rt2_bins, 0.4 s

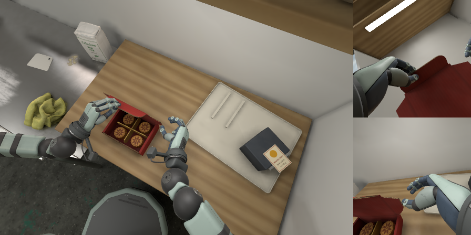R 533 -182 948, 49 70 -52, 82 -57 1, 23, tips 12 21 104, 20 58 105, 5 57 105, -8 34 55. L 542 -8 981, 72 -54 -43, -45 11 -89, 0, tips 14 -41 102, 20 -51 107, 6 -50 106, -8 -35 49. Base. Camera 362 -272 1522, 33 11 -94, 25 -97 -2

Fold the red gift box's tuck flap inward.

0 128 127 127 128 128 128 181 128 128 128 128 128 128 128 128 128 128 128 128 128 128 127 127 127 128 255 128 126 127 129 127 129 128 128 128 128 127 127 128 128 128
